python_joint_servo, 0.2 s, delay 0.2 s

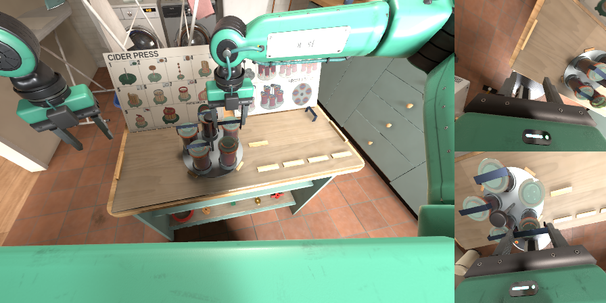R joints 110 21 -99 107 -73 84 -104, 497 -13 197, 0 -1 -100, 12 -99 1, 71. L joints 109 72 -89 130 107 -101 90, 407 323 229, 0 0 -100, 50 -86 0, 57. Torso joints 558. Camera 129 1 540, 60 -1 -80, -2 -100 0
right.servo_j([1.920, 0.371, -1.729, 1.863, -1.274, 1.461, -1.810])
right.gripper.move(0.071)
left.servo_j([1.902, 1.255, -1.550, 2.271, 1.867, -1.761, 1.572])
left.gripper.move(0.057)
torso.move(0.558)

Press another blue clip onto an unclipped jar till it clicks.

right.servo_j([1.889, 0.353, -1.735, 1.878, -1.307, 1.435, -1.838])
right.gripper.move(0.045)
